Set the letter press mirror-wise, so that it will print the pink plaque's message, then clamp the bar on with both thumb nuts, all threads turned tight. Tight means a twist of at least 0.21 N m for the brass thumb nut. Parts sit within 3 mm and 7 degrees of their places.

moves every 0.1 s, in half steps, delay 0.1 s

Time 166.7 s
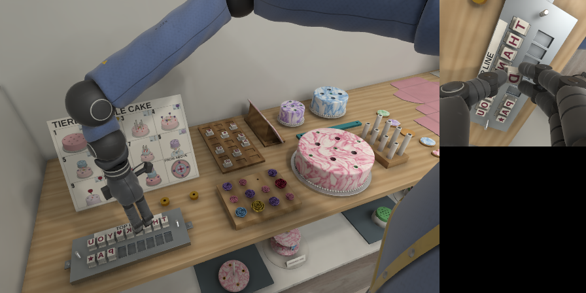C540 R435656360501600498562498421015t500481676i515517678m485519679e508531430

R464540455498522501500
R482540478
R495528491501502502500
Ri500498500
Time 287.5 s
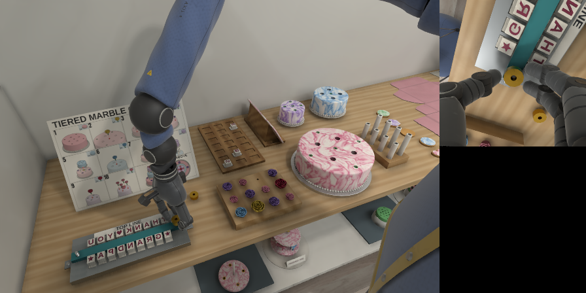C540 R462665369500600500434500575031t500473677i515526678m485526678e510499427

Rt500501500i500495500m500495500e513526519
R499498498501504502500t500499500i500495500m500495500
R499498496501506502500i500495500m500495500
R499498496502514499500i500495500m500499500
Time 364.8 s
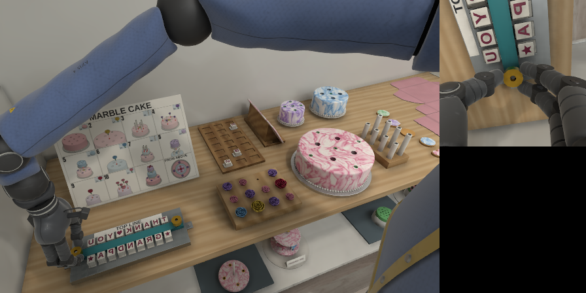C540 R398666345500600500508500400020t500476677i515519678m485518678e484535396

R501496497502522499500t500528487
R501496497502520499500
R501496497501512502500
R501496497501506502500
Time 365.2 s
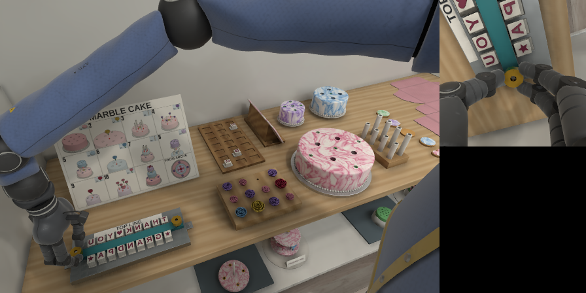C540 R398666346501600500494500400017t500478676i515517677m485517678e484537397

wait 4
R501494497
hold
hold
R501494497500514500500e493502492
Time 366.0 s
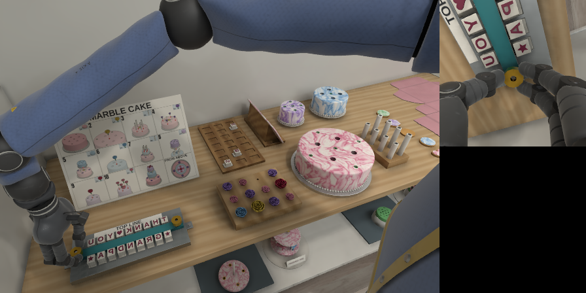C540 R398666346500600500493500400017t500478676i515517677m485517678e484537397

R501494497500522500500
R501494497500518500500
hold
hold
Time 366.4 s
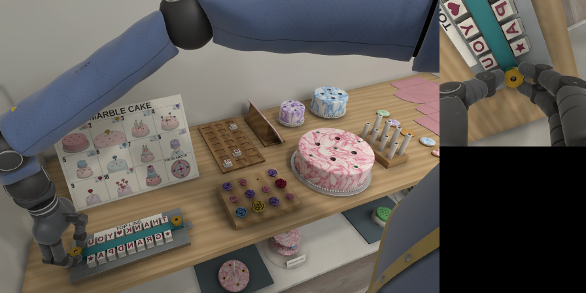C540 R398666346500600499484500401017t500478676i515517677m485517678e485537397

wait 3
R501492496
hold
hold
R501492497502512499500
R501492497502522499500
hold
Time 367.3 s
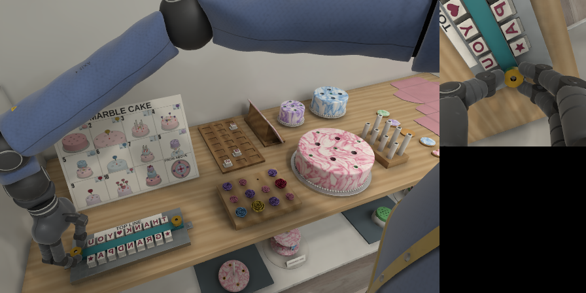C540 R398666346500600500481500402017t500478676i515517677m485518678e484538397

hold
R499494496501504502500
hold
R499492496500504500500
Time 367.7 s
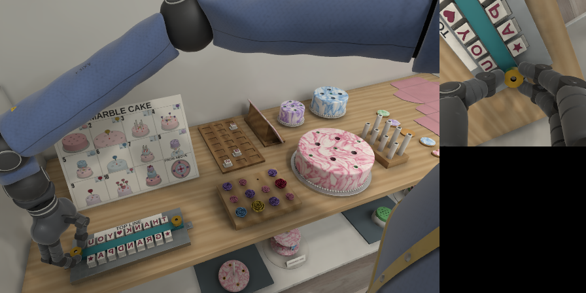C540 R398666346500600500475500403017t500478676i515517677m485518678e485539397

hold
R499494496500504500500m500476490
R499494496500512500500
R499492496500520500500
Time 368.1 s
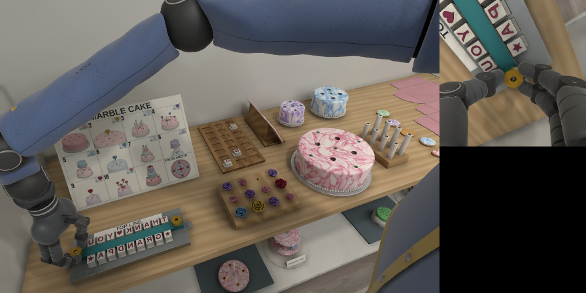C540 R398666346500600500474500403017t500478676i515517677m485518678e485539397

R499494496500516500500
R499494498
hold
hold
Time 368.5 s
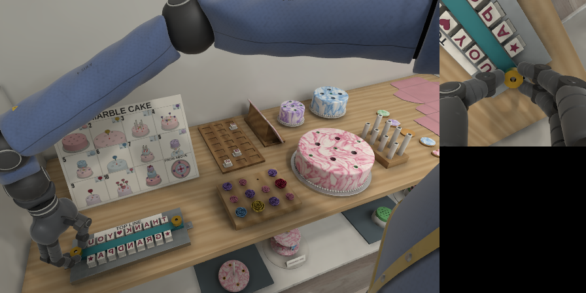C540 R398666345500600500466500406017t500478676i515516677m485519678e485540398

R497490499t500514495i500491497m500487496
R497486499501498502500t500501500i500500501m500499500
R497486497501496502500t500499500i500501500m500501500
R499490498502490499500t500498499i500502499m500502499
R501496497502462499500t500497499i500502498m500504499
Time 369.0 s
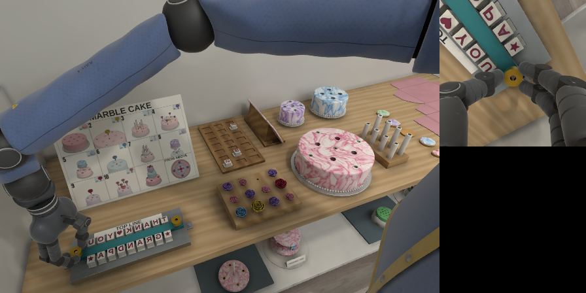C540 R398665345500600500467500405021t500475677i515518679m485520679e485539398

R501500497500436500500t500495500i500507499m500507500
R499498498500452500500i500509500m500506500
R499498498500482500500t500499501i500506501
R501502497
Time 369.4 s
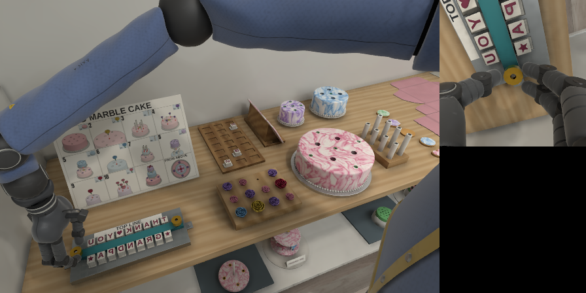C540 R398664346500600500497500400029t500472676i515523677m485525678e484536397

R504504499
R503504497
R501500497
hold
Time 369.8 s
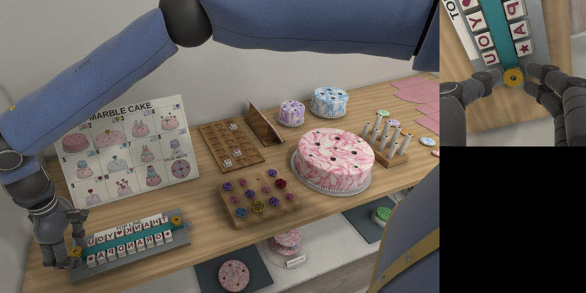C540 R398665346500600500500500400033t500472677i515527678m485527678e484536397

hold
hold
hold
R501498497
R501500497
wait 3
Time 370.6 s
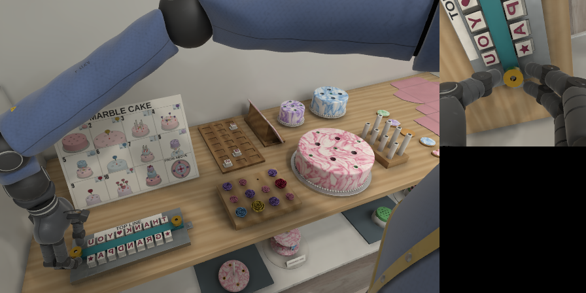C540 R398666346500600500500500400033t500472677i515527678m485527678e484536397

Rt500506500i500495500m500495500
hold
Rt500506500i500495500m500495500
Rt500501500i500495500m500495500
Ri500495500m500495500
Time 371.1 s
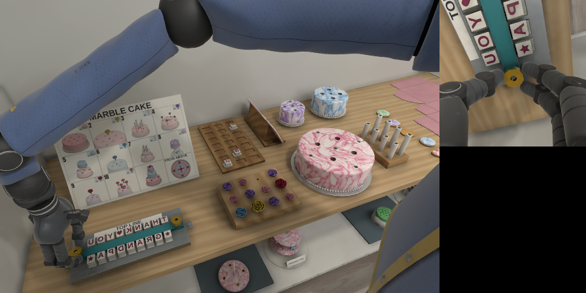C540 R398666346500600500500500400023t500477677i515522678m485522678e484536397

Rt500500499i500495500m500495500
Ri500501500m500494500
R501498497500502500500t500508498i500497499m500496499
R499498498500508500500t500519493i500488495m500489495e496504493
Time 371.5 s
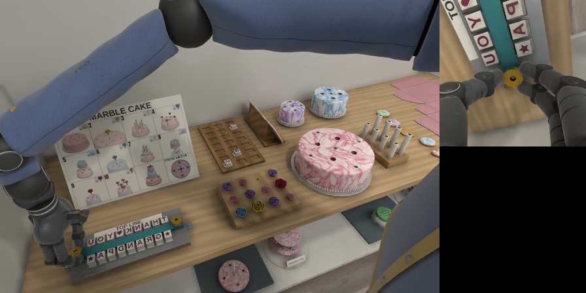C540 R398666345500600500500500400021t500475677i515519678m485518679e484536397

R501498497500514500500t500523491i500484494m500486493e493504492
R501498497500518500500m500485493
R501496497500520500500t500523490i500484494m500483493
R501496496500522500500t500526489i500482493m500481492
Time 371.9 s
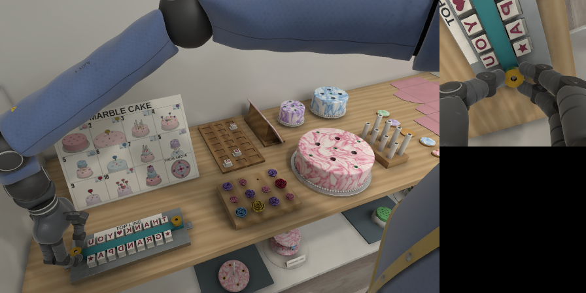C540 R398666346500600500490500401017t500478676i515517677m485518678e484537397

R501496496502520499500t500528487i500480492m500478491
R501496496502514499500
hold
hold
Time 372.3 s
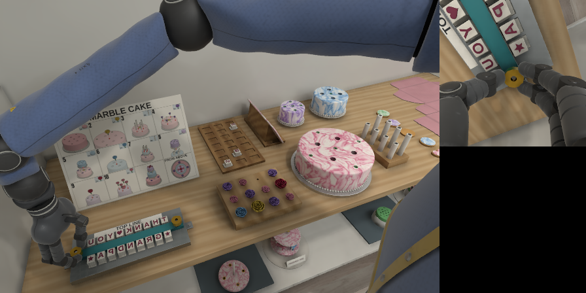C540 R398666346501600500480500402017t500478676i515517677m485518678e484538397

Rt500522490i500485494m500483493
Rt500508497i500495498m500494498
Rt500499500i500501500m500501500
Rt500498500i500502500m500502500
Rt500498500i500503500m500503500
Rt500497500i500504500m500504500
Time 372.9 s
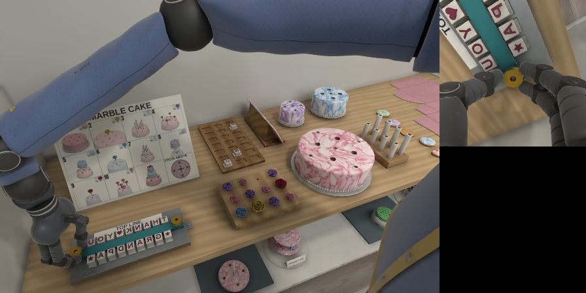C540 R398666345500600500479500402022t500475677i515519678m485520678e484538397

Rt500489499i500515500m500513500
Rt500486499i500516500m500514500
Rt500491500i500512500
Rt500494501i500505500
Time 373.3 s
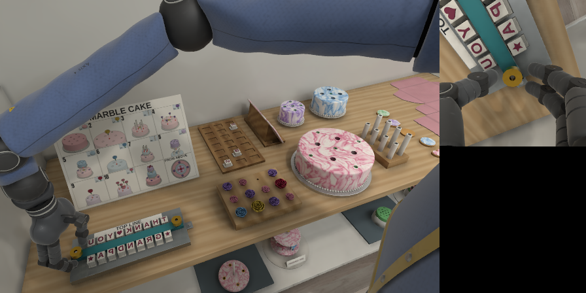C540 R398666345500600500479500402046t500465676i515533678m485532678e484538397

hold
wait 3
R501496497
R501486497
R499470498t500501500
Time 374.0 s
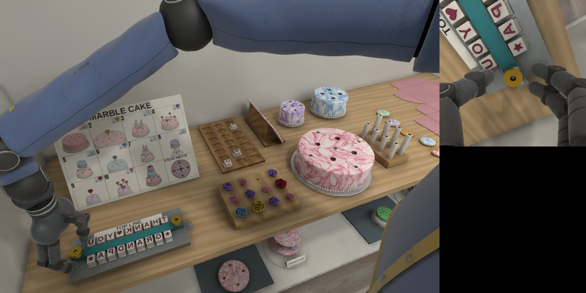C540 R398665345501600500478501402051t500462677i515535678m485535678e484538397

R499452498
R501436497
R501422496
R501414497500500500500e499416498
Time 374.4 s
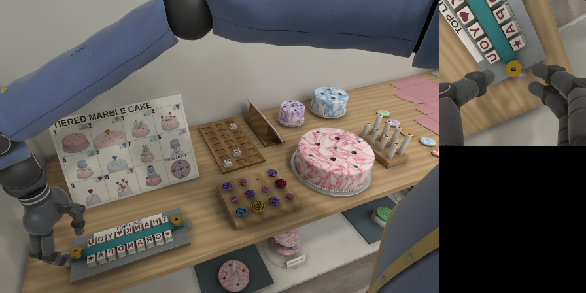C540 R398654346500600500478500402050t500463677i515535678m485535678e485533399

R501416497e498418492
R501422497e501444496
R501438496e501464496
R501454497e503462495
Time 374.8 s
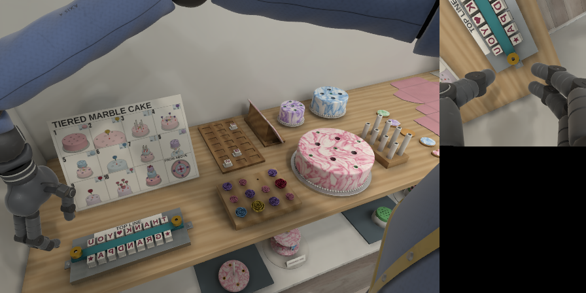C540 R398638345500600500478500402050t500463677i515535678m485535678e486517400

R500470500e500472494
Re498490494
R501498496
hold
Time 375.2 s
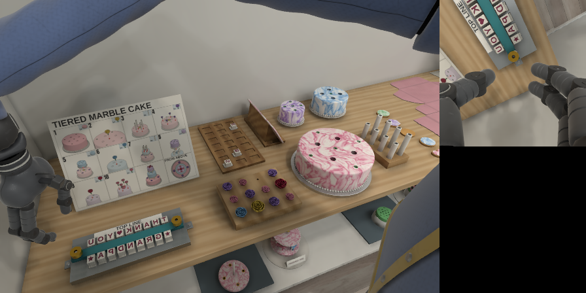C540 R398633346500600500478500402050t500463677i515535678m485535678e486511399

hold
hold
hold
hold
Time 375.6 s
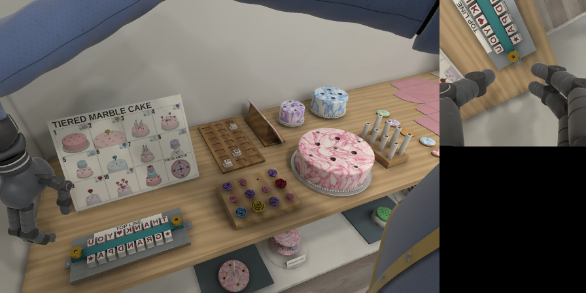C540 R398633346500600500478500402050t500463677i515535678m485535678e486511399

hold
hold
hold
hold
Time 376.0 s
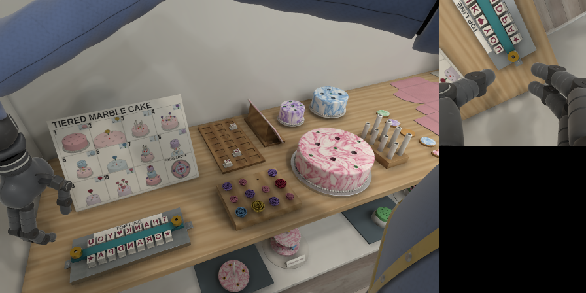C540 R398633346500600500478500402050t500463677i515535678m485535678e486511399

done
